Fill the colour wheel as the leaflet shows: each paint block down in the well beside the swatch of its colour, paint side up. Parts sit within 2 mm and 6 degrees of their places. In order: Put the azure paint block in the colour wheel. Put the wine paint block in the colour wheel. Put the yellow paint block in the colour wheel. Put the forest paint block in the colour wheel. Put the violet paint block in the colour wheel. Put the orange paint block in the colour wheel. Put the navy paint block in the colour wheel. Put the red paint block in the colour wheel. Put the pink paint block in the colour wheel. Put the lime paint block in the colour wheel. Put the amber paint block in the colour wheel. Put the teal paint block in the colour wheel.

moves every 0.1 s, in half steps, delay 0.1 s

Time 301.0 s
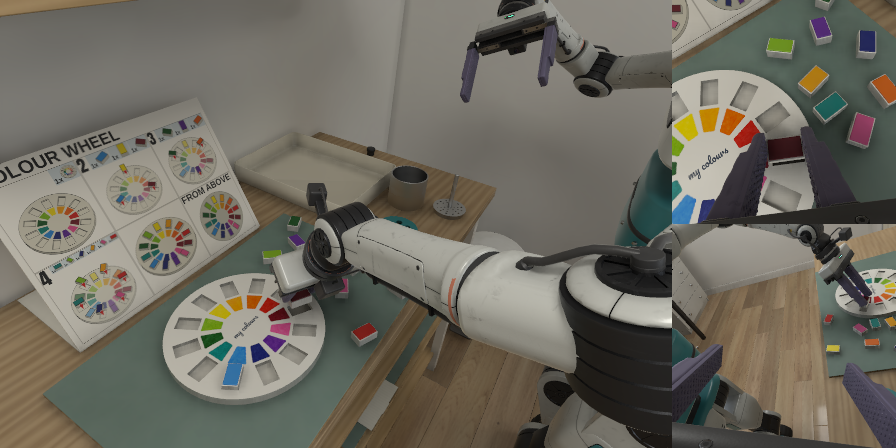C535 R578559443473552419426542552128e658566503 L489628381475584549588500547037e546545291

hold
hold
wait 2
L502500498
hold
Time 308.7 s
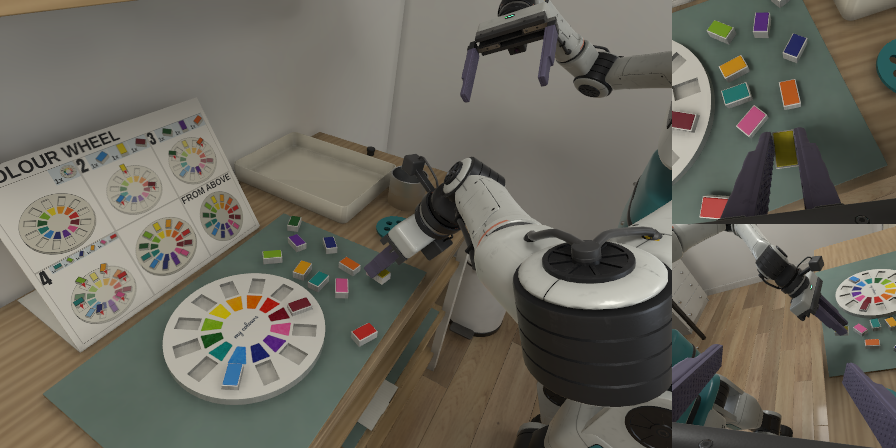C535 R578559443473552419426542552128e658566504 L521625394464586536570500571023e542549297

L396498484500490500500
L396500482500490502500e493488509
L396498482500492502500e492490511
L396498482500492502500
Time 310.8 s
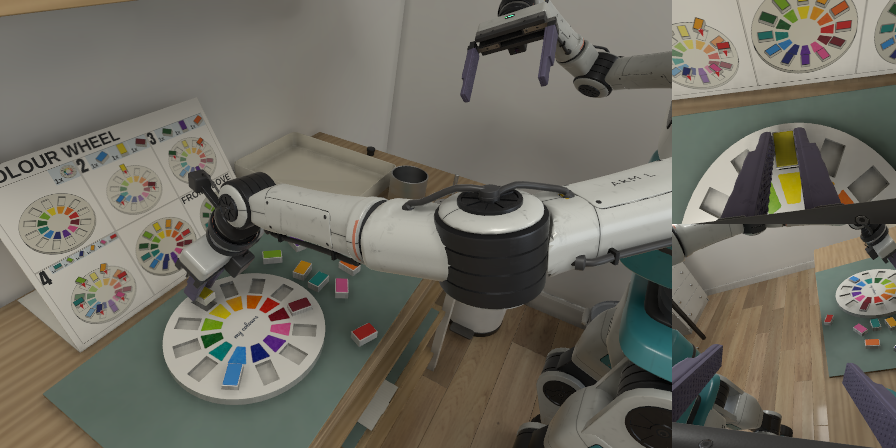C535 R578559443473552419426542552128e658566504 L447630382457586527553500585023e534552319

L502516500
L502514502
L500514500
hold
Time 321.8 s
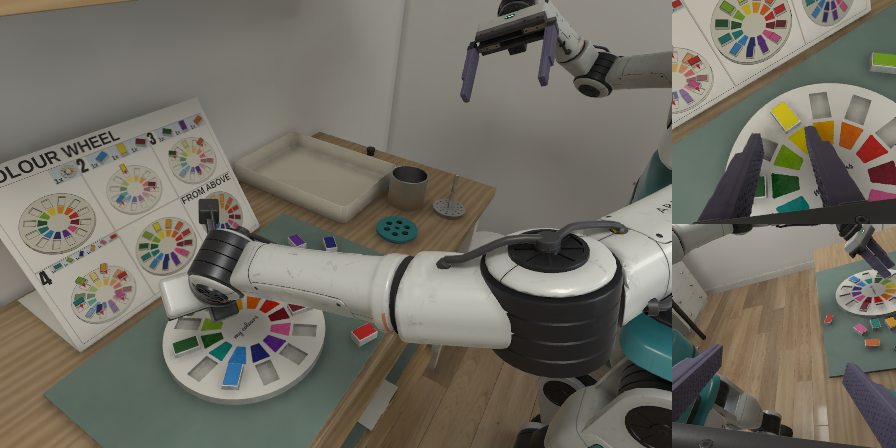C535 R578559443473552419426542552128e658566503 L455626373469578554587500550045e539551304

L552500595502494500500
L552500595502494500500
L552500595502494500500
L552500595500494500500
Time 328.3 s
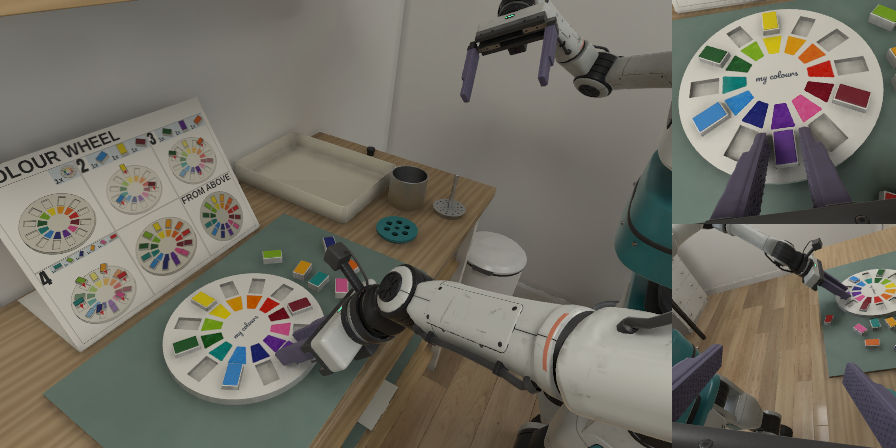C535 R578559443473552419426542552128e658566504 L488634356446577534553500585033e557542279

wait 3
L500486500
L500472502
L504468510
L509470521500502498500
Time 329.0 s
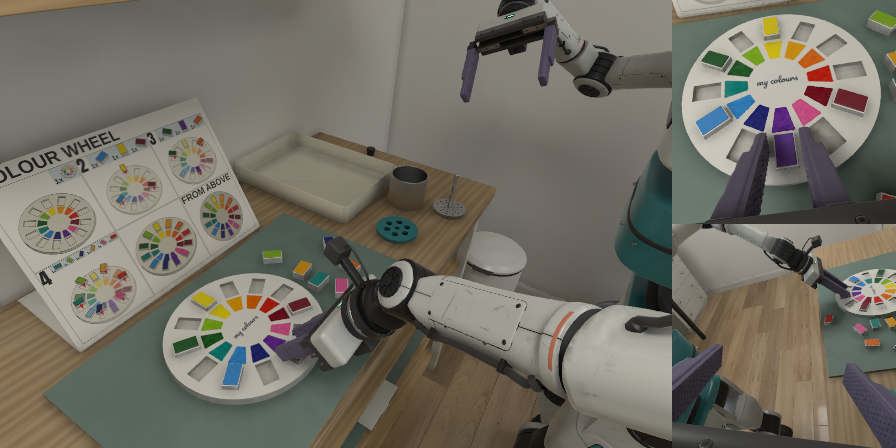C535 R578559443473552419426542552128e658566503 L488631356446577534553500585033e558541278

L519476542498504498500
L528484562498506498500
L533490578498506498500
L536498585497506496500e455514546
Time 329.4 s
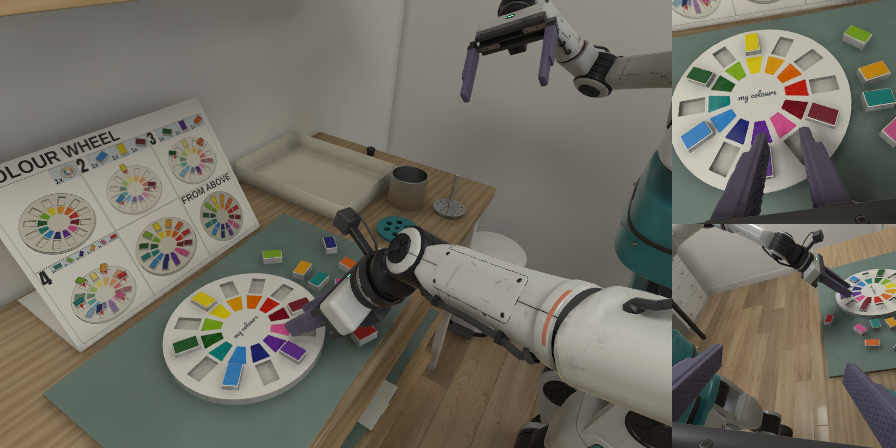C535 R578559443473552419426542552128e658566503 L492626365448578535556500583033e556542280

L538500587499508496500e454508552
L536500587500508498500
L538502587498508498500
L540502587497508496500
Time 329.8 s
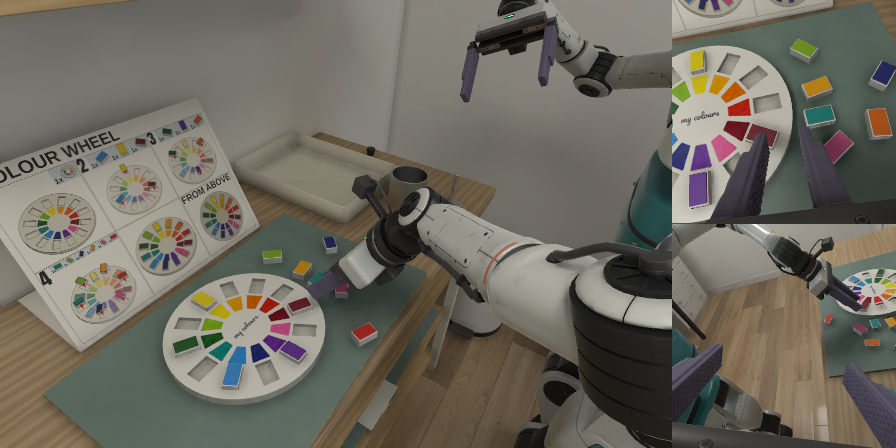C535 R578559443473552419426542552128e658566503 L500625384451579536560500580033e546545291

L538504587499508496500
L538510583497506496500
L531514568498506498500
L522514549e483510547
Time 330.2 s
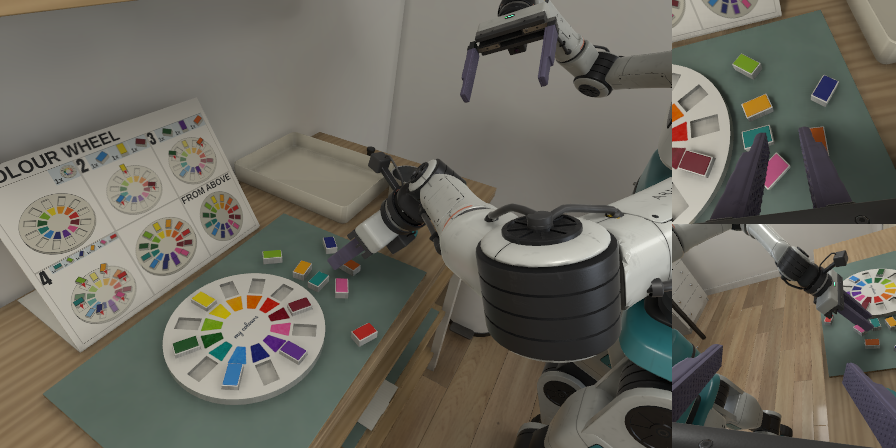C535 R578559443473552419426542552128e658566503 L508627404455581537564500577033e537549307

L510510525
hold
hold
hold
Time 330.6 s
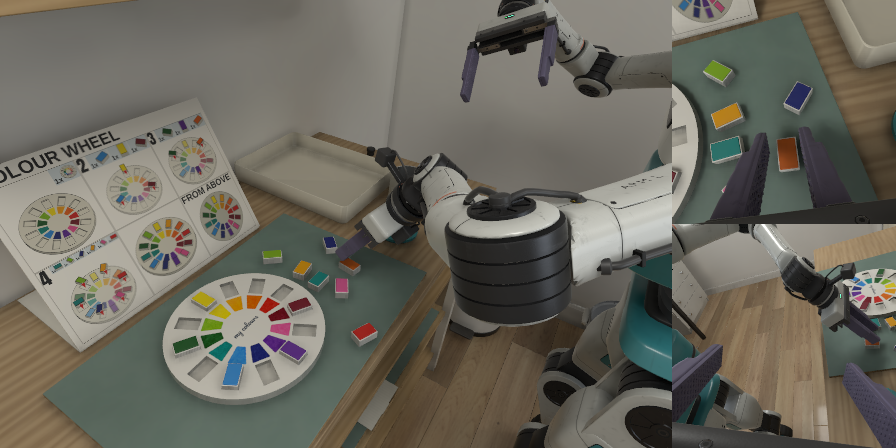C535 R578559443473552419426542552128e658566503 L511629410456582538565500576033e535551314

hold
L502516500500502498500
L502532500
L500534500
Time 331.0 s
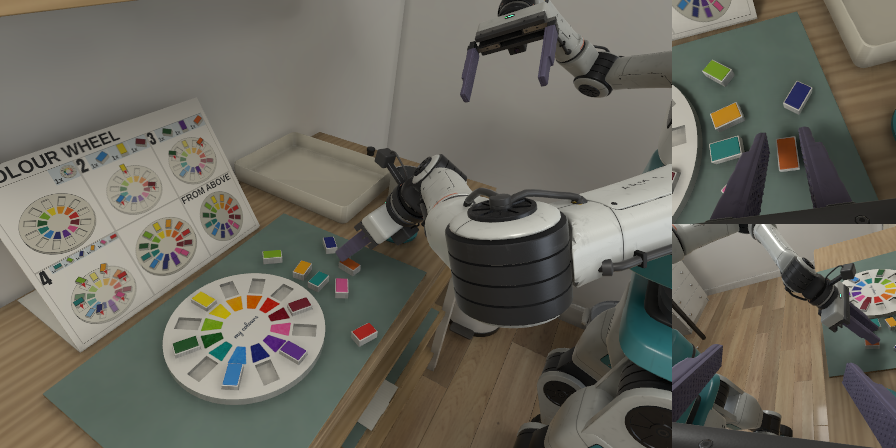C535 R578559443473552419426542552128e658566503 L511630410457582538566500575033e535551313

L500526500
L500514500
hold
hold
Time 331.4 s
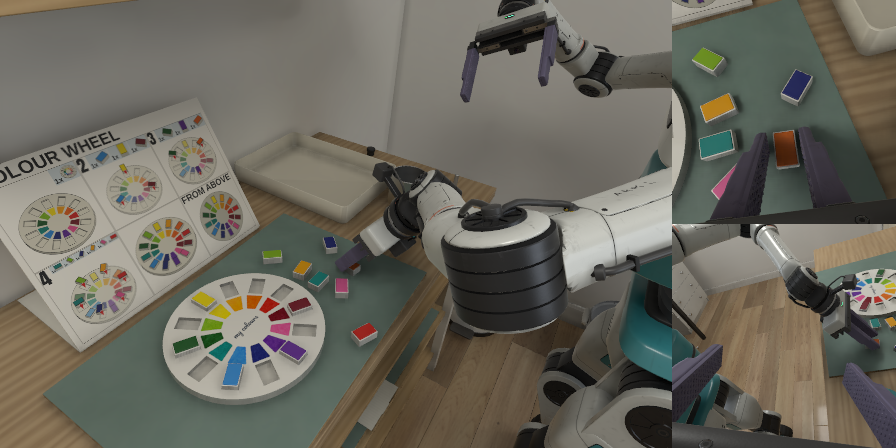C535 R578559443473552419426542552128e658566503 L511636410457582538566500575033e535554314

hold
L500498500500500500467
hold
L500500500
hold
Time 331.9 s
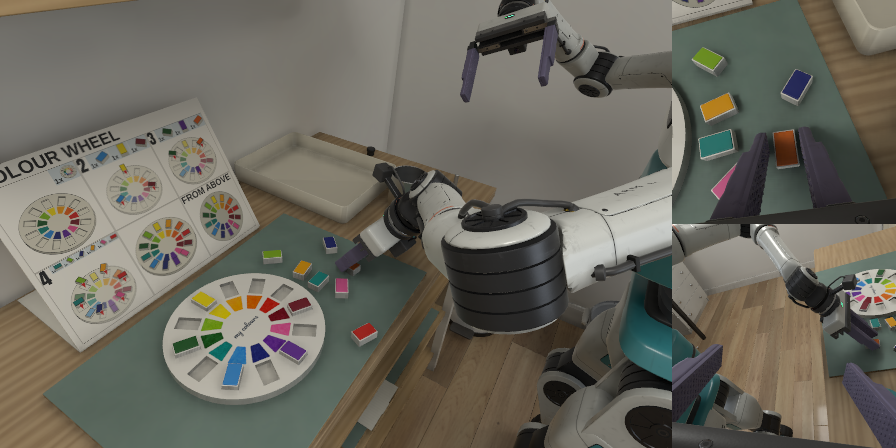C535 R578559443473552419426542552128e658566503 L511636410457582538566500575033e535554314

hold
hold
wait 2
L500482500
L498462500
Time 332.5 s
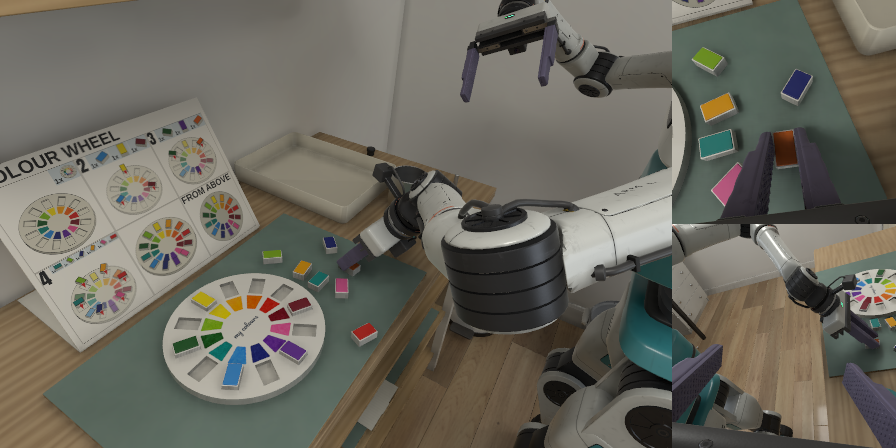C535 R578559443473552419426542552128e658566503 L511636410457582538566500575023e535554314

L493456497500504500500
L485460494500508500500
L472470490500516500500e505470471
L459478484500524500500
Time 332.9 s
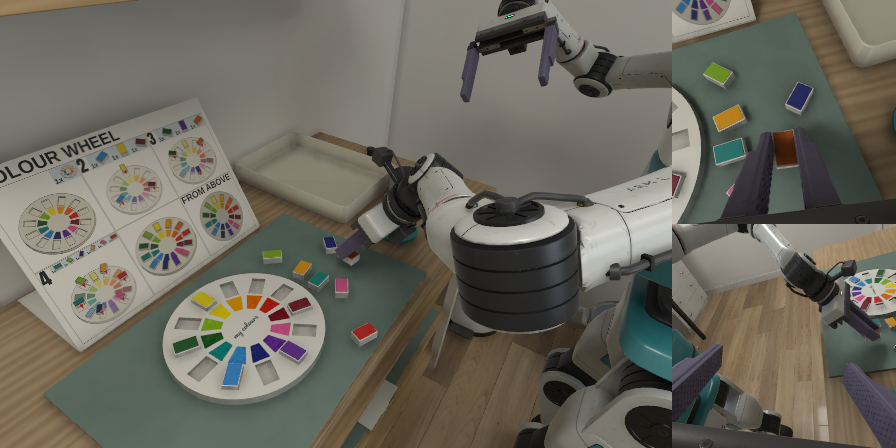C535 R578559443473552419426542552128e658566503 L510627410458582539569500573023e536550311

L449488482500532500500
L444498481500534500500
L442500479500534500500
L444500477500536500500
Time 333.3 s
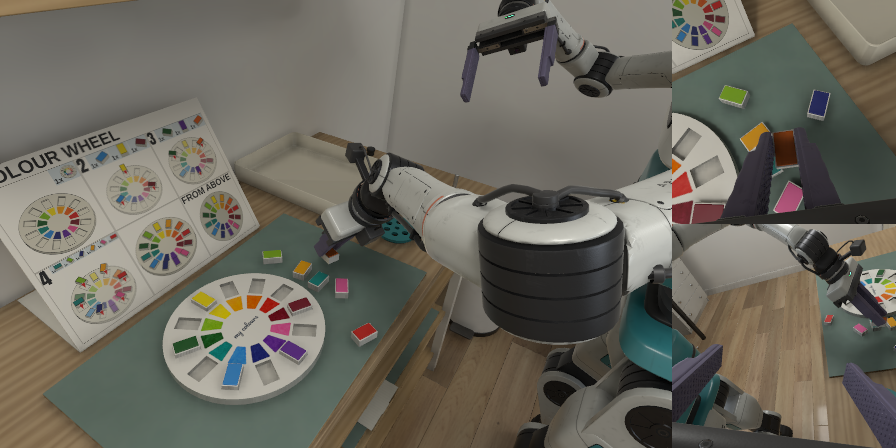C535 R578559443473552419426542552128e658566503 L499624406468582548583500556023e538545305

L444498479500536502500
L444500477500534502500
L444500479500534502500
L444500479500536502500
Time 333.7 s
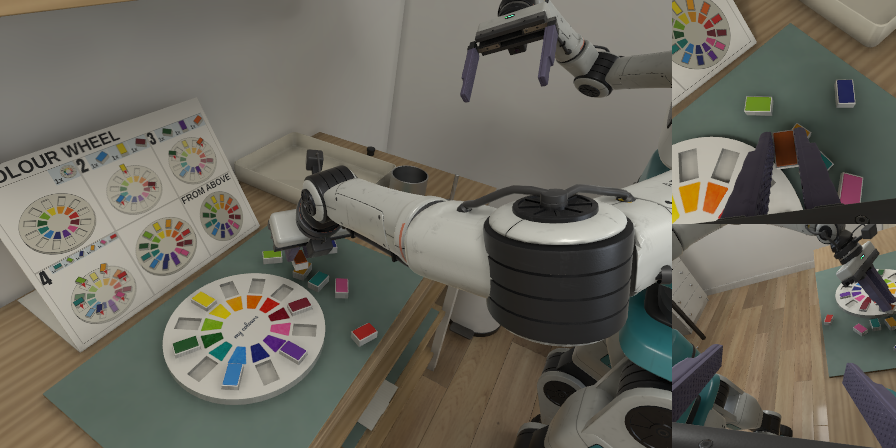C535 R578559443473552419426542552128e658566503 L486625400482582554595500533023e538545305

L446506478500536500500
L446510478500534500500
L454516481498528502500
L469520485498520502500
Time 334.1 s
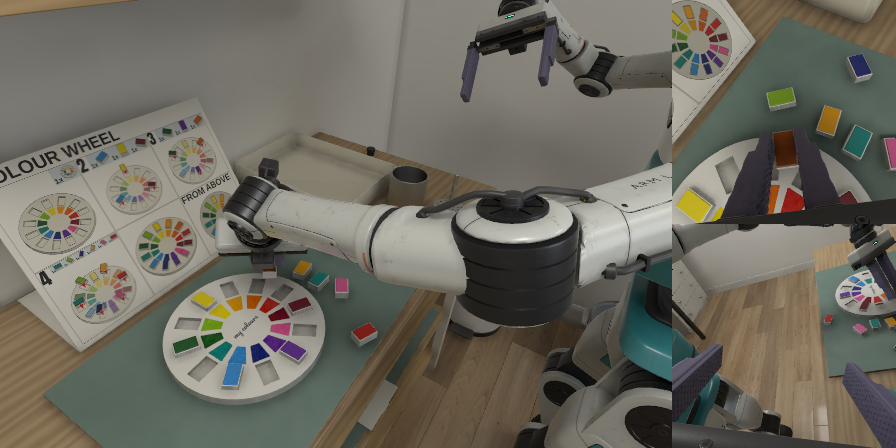C535 R578559443473552419426542552128e658566503 L474625396497581558600499506023e535550314

L483512493
L493504497500502502500
hold
hold
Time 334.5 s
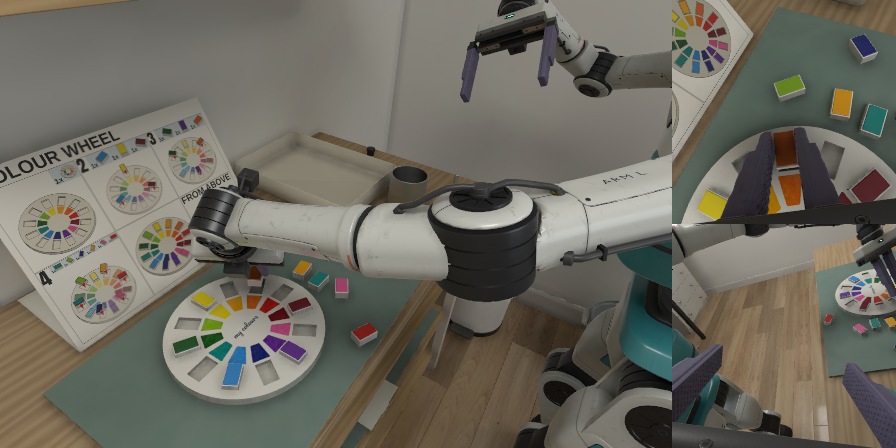C535 R578559443473552419426542552128e658566503 L470628394502582558600500497023e533553322

L500512500
L500524500
L500522500
L500516498
